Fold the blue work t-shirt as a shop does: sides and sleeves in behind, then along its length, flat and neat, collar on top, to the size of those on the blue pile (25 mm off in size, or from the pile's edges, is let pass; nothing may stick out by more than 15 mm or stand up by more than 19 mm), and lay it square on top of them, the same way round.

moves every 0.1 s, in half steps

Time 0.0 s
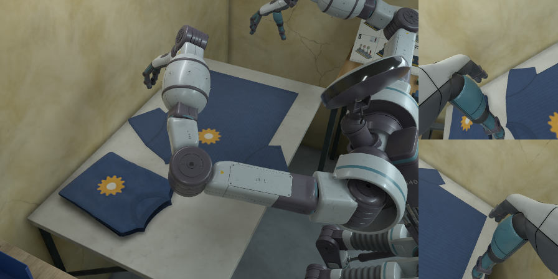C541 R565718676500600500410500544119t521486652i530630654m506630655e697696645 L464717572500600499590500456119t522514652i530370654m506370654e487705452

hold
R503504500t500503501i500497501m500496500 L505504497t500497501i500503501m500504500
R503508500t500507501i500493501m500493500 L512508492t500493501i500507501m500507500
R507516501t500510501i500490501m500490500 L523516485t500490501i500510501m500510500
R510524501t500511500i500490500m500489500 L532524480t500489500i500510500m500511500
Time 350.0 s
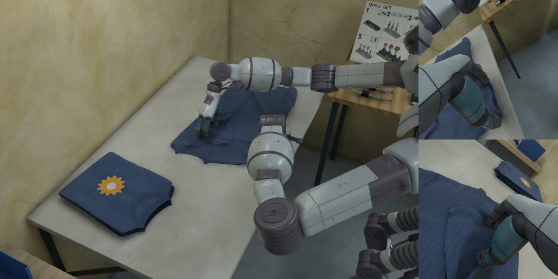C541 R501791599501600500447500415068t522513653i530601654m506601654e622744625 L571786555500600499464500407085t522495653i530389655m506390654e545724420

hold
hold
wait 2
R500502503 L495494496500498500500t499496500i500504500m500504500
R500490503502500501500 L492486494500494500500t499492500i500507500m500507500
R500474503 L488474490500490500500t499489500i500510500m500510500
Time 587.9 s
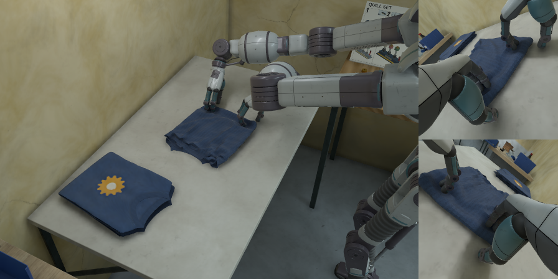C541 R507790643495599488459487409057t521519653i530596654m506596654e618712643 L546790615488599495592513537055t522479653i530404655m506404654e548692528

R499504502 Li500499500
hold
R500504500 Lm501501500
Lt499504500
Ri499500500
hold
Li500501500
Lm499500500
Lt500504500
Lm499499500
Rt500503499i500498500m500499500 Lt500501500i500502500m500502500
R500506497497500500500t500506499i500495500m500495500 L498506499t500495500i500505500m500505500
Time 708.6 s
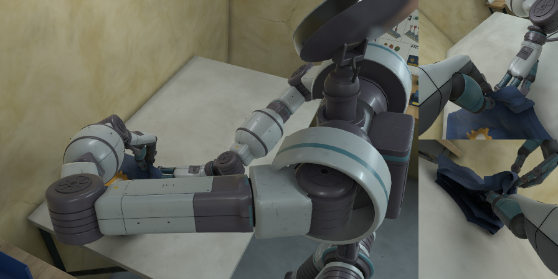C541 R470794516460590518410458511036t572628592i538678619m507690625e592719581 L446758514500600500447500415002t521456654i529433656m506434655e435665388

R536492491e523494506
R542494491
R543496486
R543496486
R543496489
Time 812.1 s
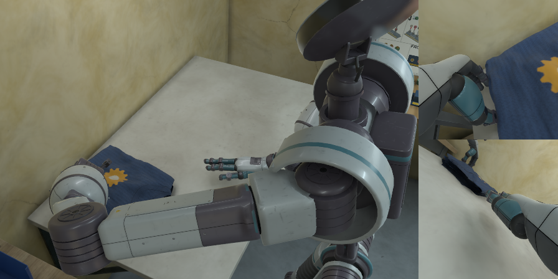C541 R524798530458589518412455514035t572628592i537677619m507690626e641699583 L385782489500600500589500454064t521485653i530400655m506399655e437674377

L490498487t500500499
L489498483
L487496481
L487496478
L491494479t500500501
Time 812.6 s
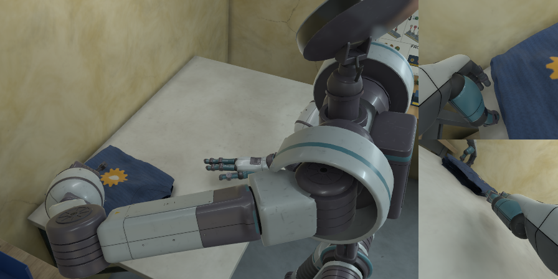C541 R524798530458589518412455514035t572628592i537677619m507690626e641699583 L382781485500600500589500454064t522485653i530400655m506399655e437673374

L494494482
L497490482500502500500
L500488482
L504482480
L508480481500502500500e500480479
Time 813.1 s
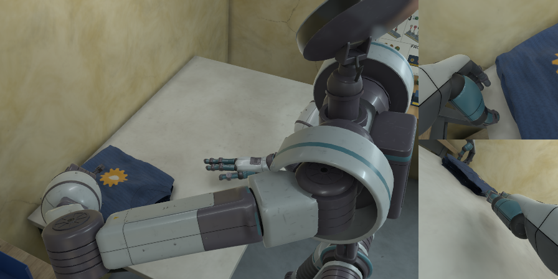C541 R524798530458589518412455514035t572628592i537677619m507690626e641699583 L382778480500600501588500453064t522485654i530400655m506399655e437671369

L511478481
L514474483
L516474484
L516478487498502499500
L513484490
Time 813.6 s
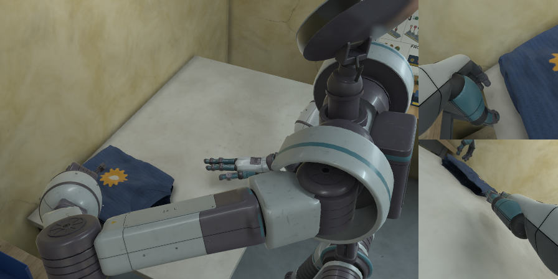C541 R524798530458589518412455514035t572628592i537677619m507690626e641699583 L385772476500600500588500452064t522485654i530400655m506399655e438667363

L509488495
hold
hold
L500498500
hold
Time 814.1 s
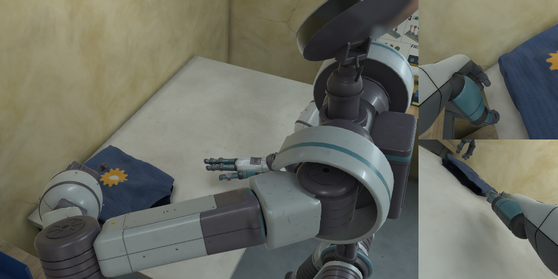C541 R524798530458589518412455514035t572628592i537677619m507690626e641699583 L386771475500600500588500452064t522485654i530400655m506399655e438666362

hold
hold
L505500504
L511500509
L519498518
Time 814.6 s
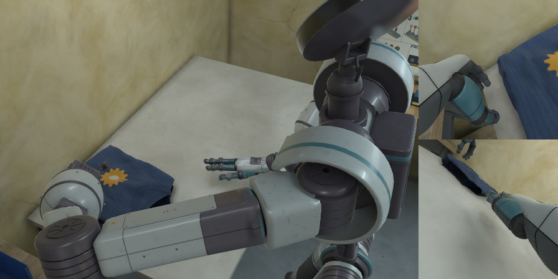C541 R524798530458589518412455514035t572628592i537677619m507690626e641699583 L388771476500600500588500452064t522485654i530400655m506399655e438666362

L523496522
L529496527e496498517
L534496531500498500500e495498522
L537498537e495502525
L534498537e497504526
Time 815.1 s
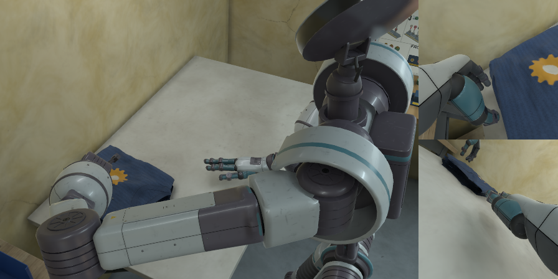C541 R524798530458589518412455514035t572628592i537677619m507690626e641699583 L395770484500600500588500453064t522485654i530400655m506399655e437666366

L533500535e498504527
L533500535e498504527
L533500535500498500500e497506529
L532504537e497508531
L530508539e497512534
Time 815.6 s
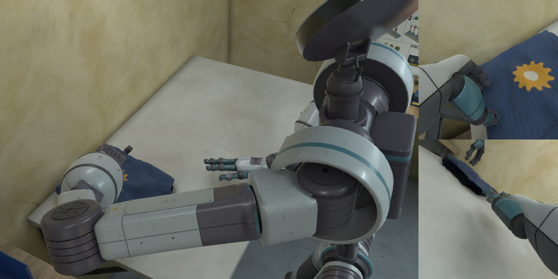C541 R524798530458589518412455514035t572628592i537677619m507690626e641699583 L404770493500600500589500454064t522485654i530400655m506399655e436668373

L526514537e500514534
L519524527e501518527
L510526513500498500500e501518517
L503524503e501514508
L502520501
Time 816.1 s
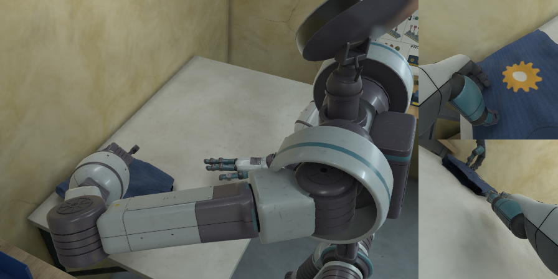C541 R524798530458589518412455514035t572628592i537677619m507690626e641699583 L407775497500600500589500454064t522485654i530400655m506399655e436671379

hold
L500504500
hold
hold
L500502500
L500504500
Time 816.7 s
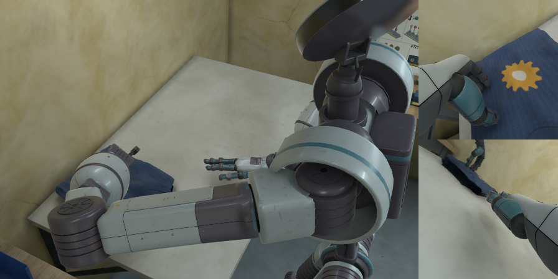C541 R524798530458589518412455514035t572628592i537677619m507690626e641699583 L407776498500600500589500454064t522485654i530400655m506399655e436672380

L500508500
L500510500
L500510500
L500510500
L500510500
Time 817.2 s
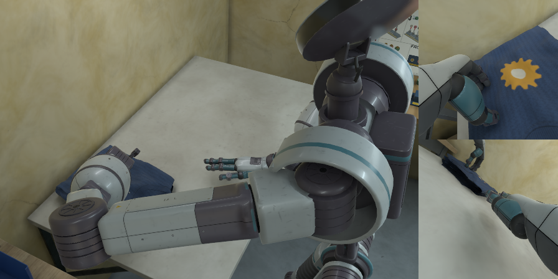C541 R524798530458589518412455514035t572628592i537677619m507690626e641699583 L407779498500600500589500454064t522485654i530400655m506399655e437674380

L500510500
L500510500
L500510500
L500512500
L500514500
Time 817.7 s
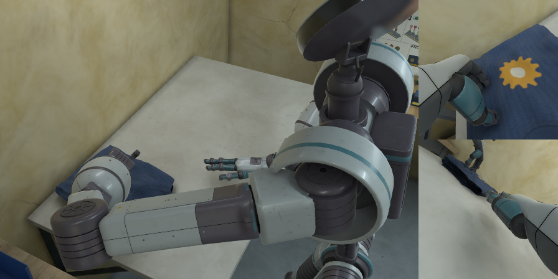C541 R524798530458589518412455514035t572628592i537677619m507690626e641699583 L407780498500600500589500454064t521485654i530400655m506400654e437675380

L500516500t500500499
L500500500
hold
Lt501499500
hold
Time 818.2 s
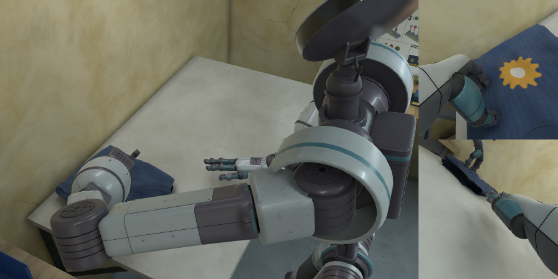C541 R524798530458589518412455514035t572628592i537677619m507690626e641699583 L407780498500600500589500454065t521485653i530400655m506400654e437675380

hold
Li500499499m501499500
L500500500
L500492500t500499501
L500478500
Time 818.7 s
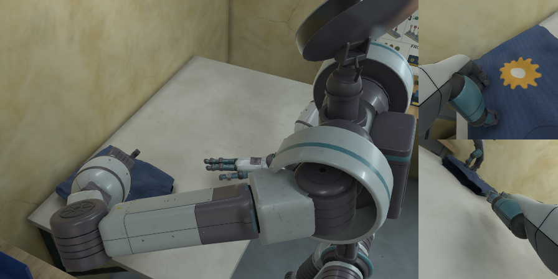C541 R524798530458589518412455514035t572628592i537677619m507690626e641699583 L407779498500600500589500454065t521484653i530399654m507399654e437675380

L500462500i500500501m500499501
L500448497500502500500e496466486
L502440491498506499500m499500500e495456481
L504434483498510496500t500501500i500501500e496450471
L504436470498510496500e499452457
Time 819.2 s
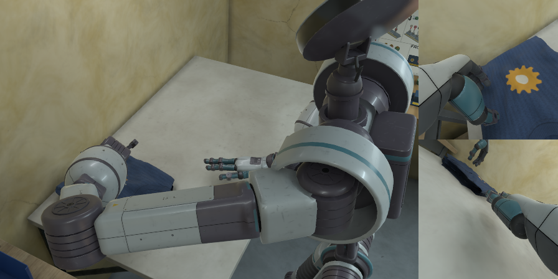C541 R524798530458589518412455514035t572628592i537677619m507690626e641699583 L407765495501600499587498450064t521484654i530399655m506399655e436667376

L506436458497510495500e501452449
L510438451497510495500e505454441
L511440447497512495500e507456435
L511444444497512495500e510458435
L511446444497512495500e512460437
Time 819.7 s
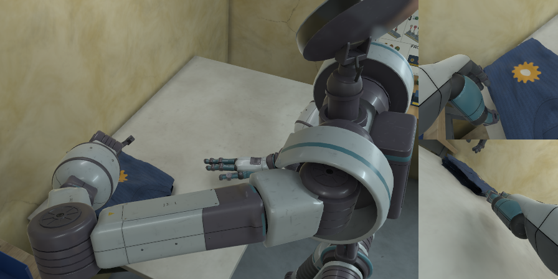C541 R524798530458589518412455514035t572628592i537677619m507690626e641699583 L410750482504600497582495442065t521485654i530400655m506399655e437656361

L509446445497512495500e515460439
L511448447495514493500
L509450445495514493500
L511454444495514493500
L512456442495516496500
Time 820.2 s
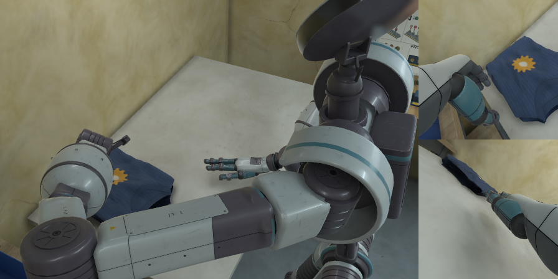C541 R524798530458589518412455514035t572628592i537677619m507690626e641699583 L413738468508599493574489433065t521485654i530400655m506399655e442647346

L512454439495516496500
L512456437494514495500e526472441
L512460437495514493500e528476442
L511466444497512495500e527482449
L509474452497510495500
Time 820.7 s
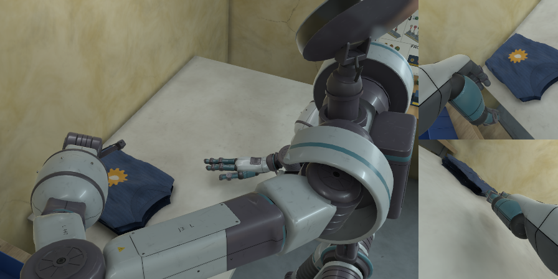C541 R524798530458589518412455514035t572628592i537677619m507690626e641699583 L416728453510599489565485425065t521485654i530400655m506399655e448642330

L507480467497508497500
L504488477497506497500
L502494488
hold
hold
hold
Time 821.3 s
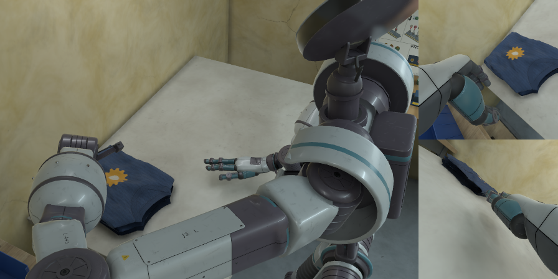C541 R524798530458589518412455514035t572628592i537677619m507690626e641699583 L417725449511599487562483423065t521485654i530400655m506399655e451641326

R497494500498500499500 L500500500t500503500i500497500m500498500
R493486499498502496500 L500498500t500506500i500494500m500494500
R486478501498504496500 L501496498t500509500i500491500m500491500
R480470499497504495500 L501496498t500511500i500489500m500489500
R476462501495506493500 L503496497t500512500i500489500m500489500
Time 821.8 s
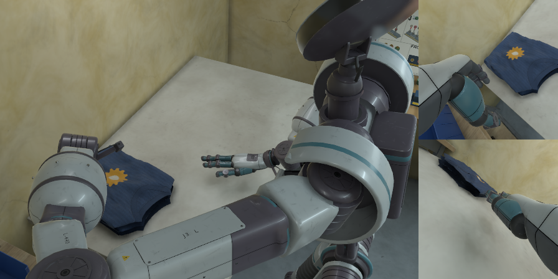C541 R521793530461591517411459517035t572628592i537677619m507690626e640698584 L417725449511598487562483423086t521495654i530388655m505388655e451641325

R473456501495506491500 L504494498t500512500i500489500m500489500
R472454500493508489500 L504494498t500511500i500489500m500489500
R470454498493508489500 L504494498t500511499i500491500m500489500
R470454498493506489500 L504496498t500509498i500494500m500490500
R472452500495506491500 L504494498i500495499
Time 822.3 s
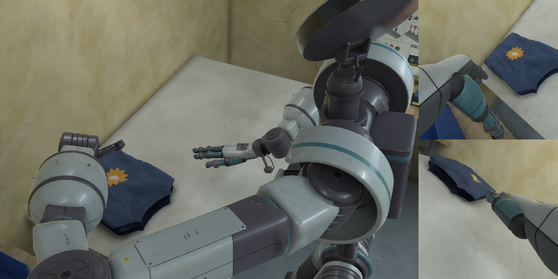C541 R515783530470594515409467524035t572628592i537677619m507690626e636696586 L418723448511599487562483423117t521511653i530373655m505373655e452641325

R473452501495506491500 L504494498
R472454500495508491500 L503494497
R470454501495508491500 L503494497
R472454500493506489500e465496510 L503494497
R470452501493506489500 L504494498
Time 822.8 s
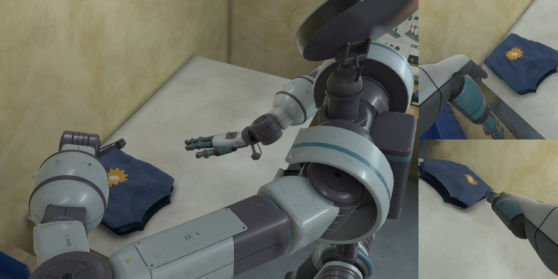C541 R508771530480597511408478532035t572628592i537677619m507690626e630696588 L419722448511598487562483423119t521514652i530370654m505370655e452640324

R470452501495506491500 L503494497
R472454500495508491500 L503492497
R472454500495508491500 L503492497
R472454500493506489500 L504494498
R470454501493506489500 L504494498
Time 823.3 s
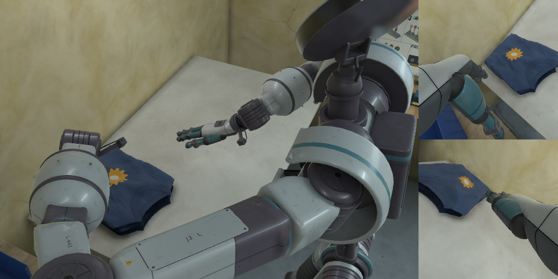C541 R501759530489599506408488538035t572628592i537677619m507690626e621697590 L420720447511598487562483423119t521514652i530370654m505370655e453640323

R472454500495506488500 L504494498
R472454500496508489500 L504494498
R472454500495506491500e451500506 L504494498
R473456501495506491500m499500499e451496506 L503494497
R475460502495506491500 L501494498
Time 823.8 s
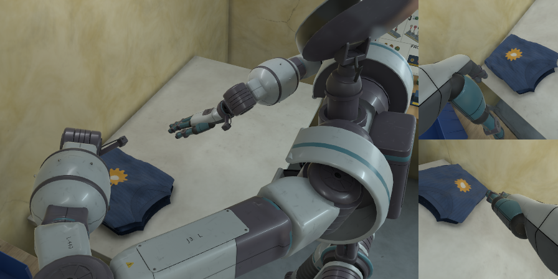C541 R494748529499600502410498544035t572628592i537677619m506688628e609697591 L420719446511598487562483423119t521514652i530370654m505370655e453640322

R479466500496506492500 L501496498
R483474501497504495500m500499500 L503498500
R489482501498502496500m500499500 L503498500
R494490500m500504495
hold
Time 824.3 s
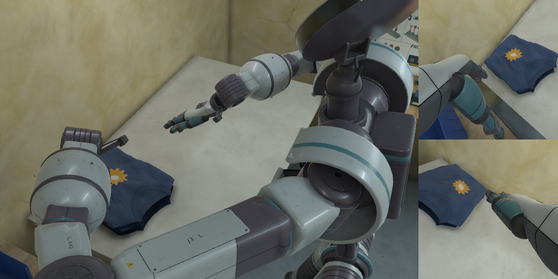C541 R491743530503600500411502546033t572628592i537677619m506684633e602697592 L421718446511598487562483423119t521514652i530370654m505370655e454639322

hold
hold
R498506493m500499500
R493514486500500503500
R489524475502500504500m500504494
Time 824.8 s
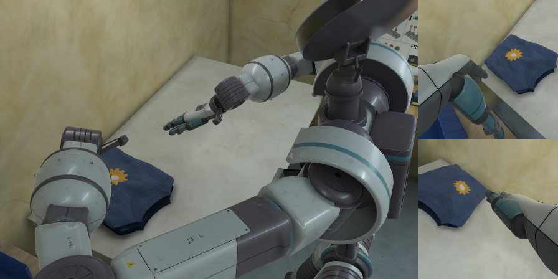C541 R490745528502600500411501546032t572628592i537677619m506682635e601699591 L421718446511598487562483423119t521514652i530370654m505370655e454639322

R486530470502500504500
R484538463503500505500
R481544460503500505500
R482550459505498507500m500499500
R482550462504498508500m500504495e480540478
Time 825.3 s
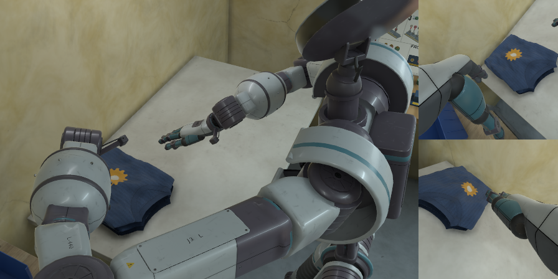C541 R486755519497600503411496545032t572628592i537677619m506684633e595709586 L421718446511598487562483423119t521514652i530370654m505370655e454639322

R486552464504498508500e485536477
R486550467504498508500
R488552471502498507500
R491556474502498507500m500499500
R491554479504500508500
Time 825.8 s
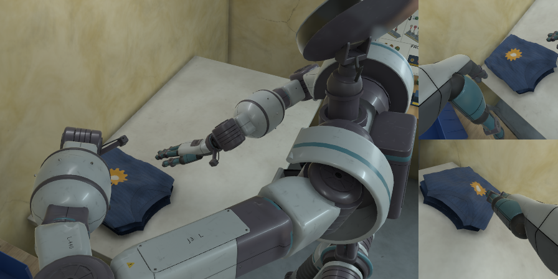C541 R482768511491599506411489544033t572628592i537677619m506684633e593719580 L421718446511598487562483423119t521514652i530370654m505370655e454639322

R493554481504500508500m500499500
R494556485505498507500m500507492e503524484
R496556489505498507500e504520485
R498556493502498507500e509520486
R500556494502500507500e514520486
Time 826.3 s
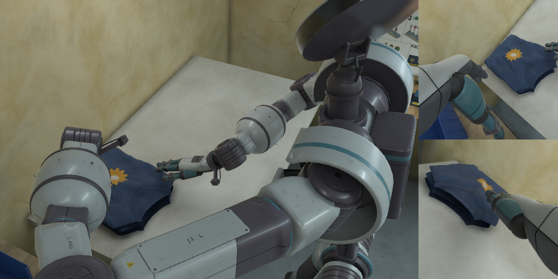C541 R481782508485599508411483543034t572628592i537677619m506687629e594725576 L421718446511598487562483423119t521514652i530370654m505370655e454639322

R501552498m500500499
R498542499
R502536501m500499500
R500524500m500505494
R499512502m500506492
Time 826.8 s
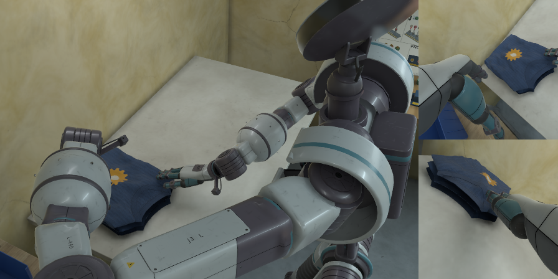C541 R481791508484598509412481543033t572628592i537677619m506684632e596729573 L421718446511599487562483423119t521514652i530370654m505370655e454639322

hold
hold
hold
Rm500499500
R500502500m500504495
R500506500
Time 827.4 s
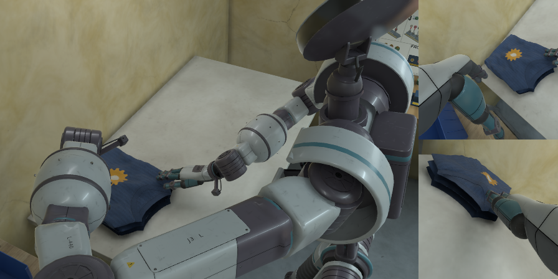C541 R481792508484598509412481543033t572628592i537677619m506684632e596729573 L421718446511598487562483423119t521514652i530370654m505370655e454639322

R500508500
R500508500
R500508500m500499500
R500510500m500500499
R500510500
